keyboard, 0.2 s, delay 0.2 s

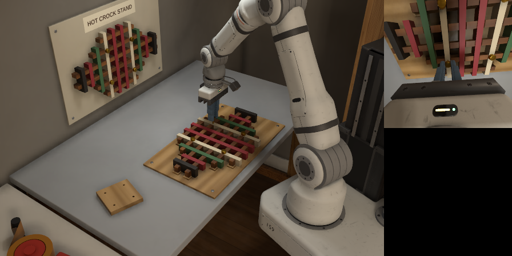R 57 808 1267, -1 100 -1, -59 -2 -81, 14. Base. Camera 1671, -1 56 83, 100 2 0

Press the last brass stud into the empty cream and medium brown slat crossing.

> f4 x14
